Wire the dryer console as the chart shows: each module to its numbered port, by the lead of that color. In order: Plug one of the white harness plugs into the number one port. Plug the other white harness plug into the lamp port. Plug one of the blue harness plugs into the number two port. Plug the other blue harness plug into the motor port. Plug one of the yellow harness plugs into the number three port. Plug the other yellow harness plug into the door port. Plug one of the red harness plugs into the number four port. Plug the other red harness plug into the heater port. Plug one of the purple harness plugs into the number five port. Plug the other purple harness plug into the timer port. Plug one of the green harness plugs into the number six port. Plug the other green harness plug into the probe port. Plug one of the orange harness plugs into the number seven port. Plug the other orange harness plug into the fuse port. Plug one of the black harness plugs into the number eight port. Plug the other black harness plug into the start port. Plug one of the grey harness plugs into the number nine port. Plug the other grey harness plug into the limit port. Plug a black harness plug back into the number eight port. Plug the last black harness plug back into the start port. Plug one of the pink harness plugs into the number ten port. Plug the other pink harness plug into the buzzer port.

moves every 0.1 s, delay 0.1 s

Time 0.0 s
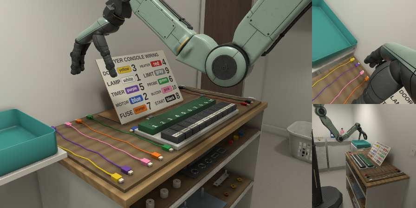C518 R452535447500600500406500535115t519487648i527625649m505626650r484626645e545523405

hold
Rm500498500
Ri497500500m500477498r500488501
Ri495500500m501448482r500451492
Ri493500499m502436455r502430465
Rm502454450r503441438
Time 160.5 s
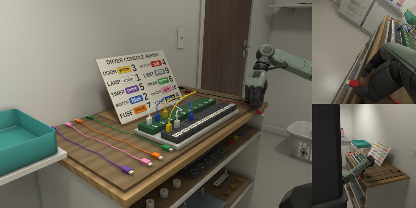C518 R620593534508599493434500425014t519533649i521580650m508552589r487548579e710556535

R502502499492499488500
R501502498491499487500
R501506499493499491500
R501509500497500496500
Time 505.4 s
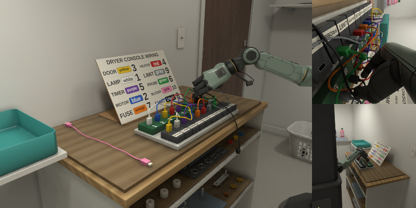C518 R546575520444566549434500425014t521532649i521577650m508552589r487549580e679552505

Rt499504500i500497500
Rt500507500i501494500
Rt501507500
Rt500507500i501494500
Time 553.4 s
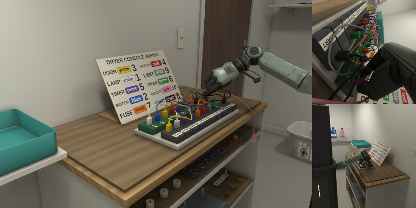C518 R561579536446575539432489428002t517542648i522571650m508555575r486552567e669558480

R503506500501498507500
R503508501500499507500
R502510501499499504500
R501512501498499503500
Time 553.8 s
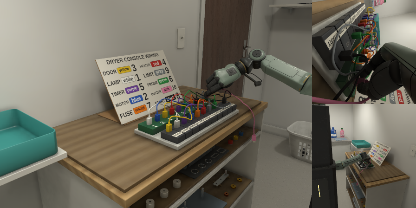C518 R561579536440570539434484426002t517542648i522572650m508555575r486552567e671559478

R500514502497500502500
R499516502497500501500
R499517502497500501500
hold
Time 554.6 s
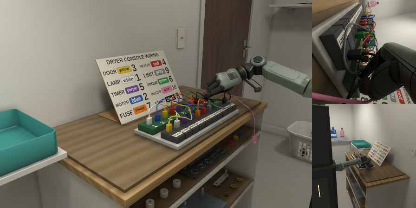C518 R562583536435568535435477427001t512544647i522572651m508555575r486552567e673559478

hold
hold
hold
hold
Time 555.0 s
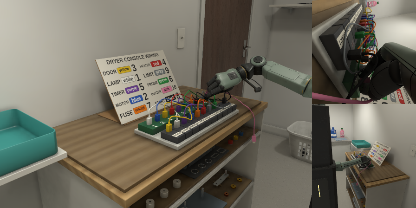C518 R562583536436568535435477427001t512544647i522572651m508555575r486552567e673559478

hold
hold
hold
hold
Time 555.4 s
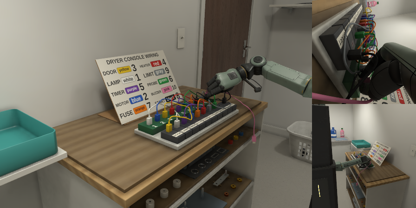C518 R562583536436568535435477427001t512544647i522572651m508555575r486552567e673559478

hold
hold
hold
R500502501
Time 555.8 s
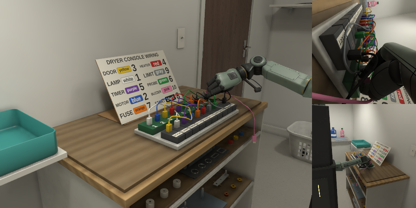C518 R562583536436568535435477427001t512544647i522572651m508555575r486552567e673559478

R500498501500500500500t510525490i505471488m500499502r500499502
R500498501t508509497i502487495m500500505r500497507
Rt507496500i500502499m500497509r500498508
R500496500503499498500t506494501i500505500m500499507r500499507
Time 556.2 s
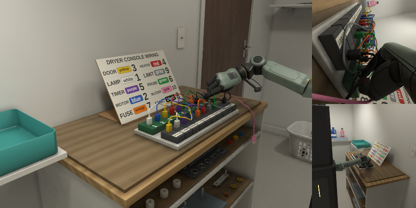C518 R561582536436568535435476427002t514542648i521572650m508554578r486550570e673559477

R499492499506499496500t505495501i499505500r500499506
R497488498510499495500t503495501i499504500m500500503
R497486498512500493500t500498500i499503500m500500503
R497488499511501494500t499500500r500500501
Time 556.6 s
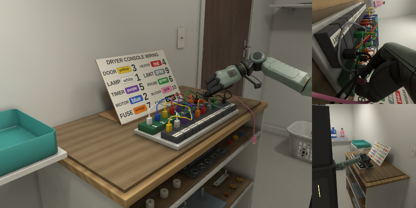C518 R561579536438567541435486425010t521535649i521576650m508553585r486548579e672559477

R498491499508501496500i499503501m500500503
R499495499t499501500
R500498500t499501500
Ri499501500
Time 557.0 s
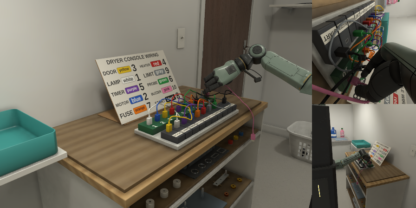C518 R561575536443566550434500425011t520535649i520578650m508552589r486548580e670559477

hold
Ri499500500
Rt499503500i500497500
Rt500505500i501495500
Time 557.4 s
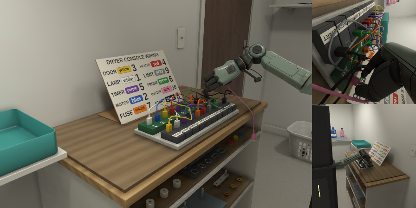C518 R561575536443566549434500425010t520536649i520578650m508552589r486548580e670559477

Rt500505500i501494500
Rt500505500i501494500
Rt500505500i501494500
Rt500505500i501494500
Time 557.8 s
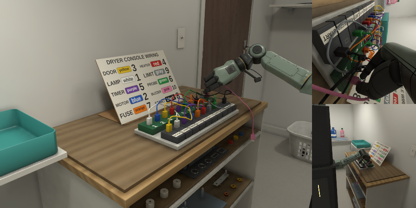C518 R560575536443566549434500425001t520541649i521571650m508552589r486548580e670559477

Rt500505500i500496500
Rt500509497i501491497m500500499r500500499
Rt501518494i503481493m500500496r500500497
Rt503526490i505473489r500500496
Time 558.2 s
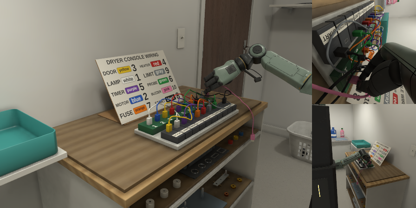C518 R561575536443566549434500425000t520546649i522567651m508552589r486548580e670559477

Rm500500496
Rt503527488i506472487m500500496r500500497
Rt503531486i506469485m500500496r500500497
Rt504534484i507466483m500500496r500500497
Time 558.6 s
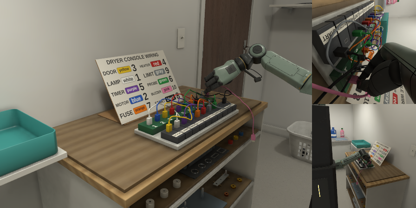C518 R561575536443566549434500425000t520547649i522565650m508552584r486548575e670559477

Rm500500496r500501497
Rm500500496r500501497
R500502500r500501497
R499503500499500500500m500501498r500501497
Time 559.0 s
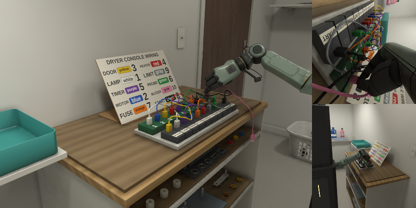C518 R561575536443566549434500425000t520548648i522565650m508552579r486549571e670559477

R499505500498500501500
R500507500498500501500
R500509500498500501500m500501499r500502499
R500510500497500502500
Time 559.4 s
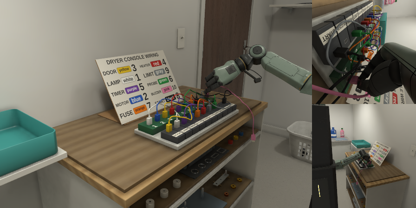C518 R560575536442566548434497425000t519548648i522565650m508553577r486550568e671559477

R500512501497500502500
R500513501497500501500
R500514502497500501500
hold
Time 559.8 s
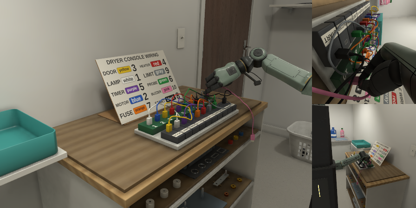C518 R560576535439565546434491425000t517549648i522566651m508554576r486552568e672559476

R501511501
hold
hold
hold
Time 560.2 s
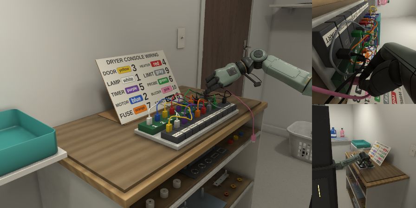C518 R560577535438564545435489425000t516550648i522566651m508554576r486552568e672559476

hold
hold
hold
R501512502498500498500
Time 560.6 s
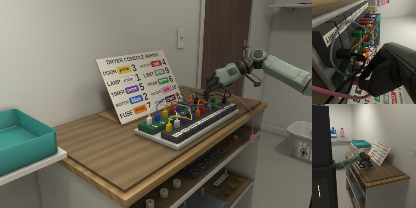C518 R560577535438564545435489425000t516550648i522566651m508554576r486552568e672559476

R502513504497500499500
R503515504497500500500
R502515503497500500500
R501515502
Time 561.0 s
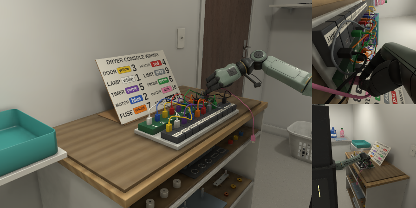C518 R560577536437564543435486426000t516550647i522567651m508554576r486552568e672559477

hold
hold
hold
hold
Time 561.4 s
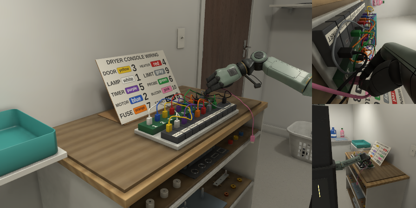C518 R561577536436564542435484426000t516550647i522567651m508554576r486552568e672559477

hold
hold
hold
hold
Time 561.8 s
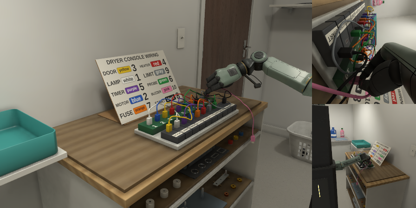C518 R561577536436564542435484426000t516550647i522567651m508554576r486552568e672559477

hold
hold
hold
hold
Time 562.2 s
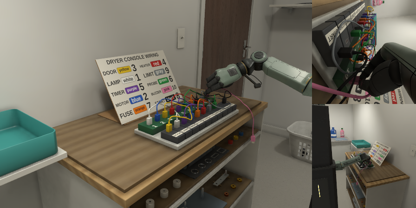C518 R561577536436564542435484426000t516550647i522567651m508554576r486552568e672559477

hold
hold
hold
R500506500t507531486
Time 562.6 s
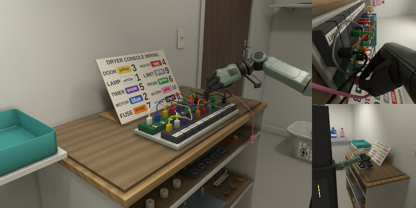C518 R561577536436564542435484426000t516550647i522567651m508554576r486552568e672559477

R500498500t506524490i505472487m500499502r500499502
R500497501t505505497i502492496m500498505r500497507
Rt504487501i499508499m500497510r500499508
Rt504483502i497512500m500499510r500497509
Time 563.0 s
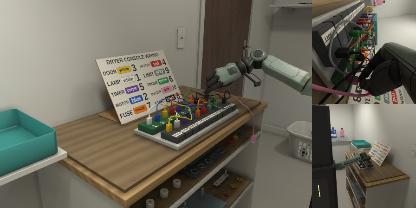C518 R560577536437566542435485426000t515552647i523566651m508553578r486551570e672559477

R502499500t504483502i498512500r500499506
R502497499t502488501i499506500m500501504
R503495498501500501500t501492501
R507489495502500501500t500495500
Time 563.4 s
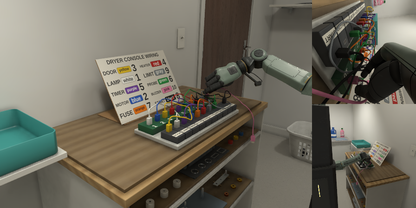C518 R561576536438566542435485426012t521534649i521578650m508552588r486549579e672559477

R510482493502502500500t499498500i500499500
R513473490502505499500
R516465487501507497500t498501500
R517460483499511495500t498502500
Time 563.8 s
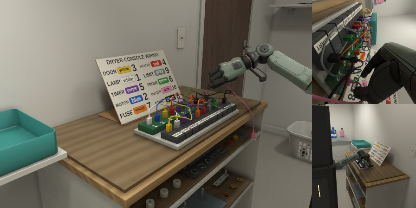C518 R565568534439564546432487428015t521530649i521577650m508552589r486549580e675560474

R518459478497515493500t498502500
R520465469494518493500t500503500
R521474460491520493500t500503500
R519486454489520493500
